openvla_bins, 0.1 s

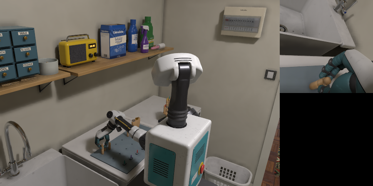R -242 344 1465, -6 92 38, -95 6 -31, 9, tips 15 32 124, 24 58 125, 6 56 125, -10 43 56, -22 42 51. Base. Camera 1761, 3 -94 -35

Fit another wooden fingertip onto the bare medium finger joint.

128 128 128 128 128 128 0 128 124 129 128 130 128 128 130 129 128 128 128 128 128 128 128 128 128
